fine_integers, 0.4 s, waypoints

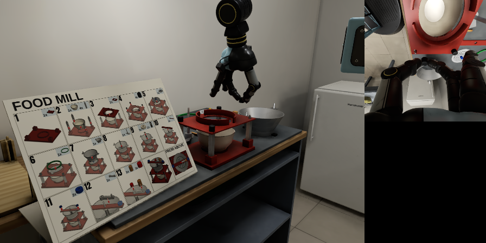R 454 -173 207, -4 -30 -95, 95 -31 6, 12, tips 0 -20 175, 30 103 174, 0 15 177, -30 95 176. Base. Camera 175 722 393, 47 -83 -29, -87 -50 0
45385,-17348,20668,23568,16856,-3084,1236,0,-2049,17531,3034,10274,17354,0,1517,17746,-3034,9505,17596,0,0,0

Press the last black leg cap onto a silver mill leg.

42359,-17692,18268,24464,15736,-3403,0,0,-1283,17254,3034,10767,17020,0,352,17258,-3034,9532,17562,-3,-2,-2
